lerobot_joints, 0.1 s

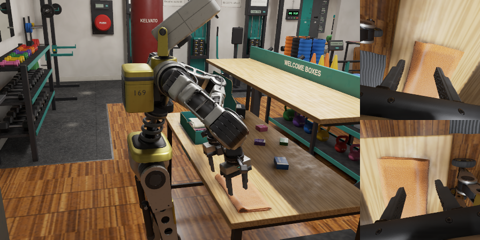R joints 53 75 -99 132 -140 62 149, 275 -275 81, 17 0 -99, -96 -21 -17, 56. L joints 71 -5 -114 101 56 -78 30, 273 -80 79, 20 0 -98, 98 5 20, 57. Torso joints 485. Base. Camera -219 -1322 750, 23 92 -33, 97 -24 2
{"right_j1.pos": 53.2, "right_j2.pos": 75.2, "right_j3.pos": -99.3, "right_j4.pos": 132.1, "right_j5.pos": -140.2, "right_j6.pos": 61.7, "right_j7.pos": 149.3, "right_grip.pos": 51, "left_j1.pos": 71.4, "left_j2.pos": -5.4, "left_j3.pos": -114.5, "left_j4.pos": 101.1, "left_j5.pos": 55.5, "left_j6.pos": -77.8, "left_j7.pos": 30.1, "left_grip.pos": 51, "t1.pos": 485.0, "forward.pos": 0.0, "left.pos": 0.0, "turn_left.pos": 0.0}

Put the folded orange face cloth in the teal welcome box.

{"right_j1.pos": 56.5, "right_j2.pos": 76.7, "right_j3.pos": -98.1, "right_j4.pos": 134.4, "right_j5.pos": -134.4, "right_j6.pos": 64.0, "right_j7.pos": 138.9, "right_grip.pos": 55, "left_j1.pos": 72.2, "left_j2.pos": -3.4, "left_j3.pos": -111.4, "left_j4.pos": 103.8, "left_j5.pos": 57.7, "left_j6.pos": -80.5, "left_j7.pos": 34.6, "left_grip.pos": 55, "t1.pos": 484.9, "forward.pos": -0.1, "left.pos": 0.0, "turn_left.pos": 0.0}
